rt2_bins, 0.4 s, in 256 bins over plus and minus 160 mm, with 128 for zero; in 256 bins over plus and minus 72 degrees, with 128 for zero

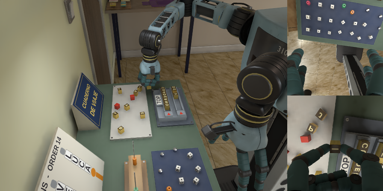R 431 -273 950, 1 -1 -100, -100 -1 -1, 15, tips 19 -15 132, 19 16 132, -19 -19 81, -19 12 105. L 360 241 1091, 0 0 -100, 0 -100 0, 112, tips 19 66 131, 19 -66 131, -19 -66 131, -19 66 131. Base. Camera 607 480 1504, -15 -77 -62, -98 21 -3

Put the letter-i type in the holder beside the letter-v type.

0 70 174 127 128 128 117 255 128 128 128 128 128 128 128 128 128 128 128 128 128 128 128 128 128 128 0 128 128 128 128 128 128 128 128 128 128 128 128 128 128 128
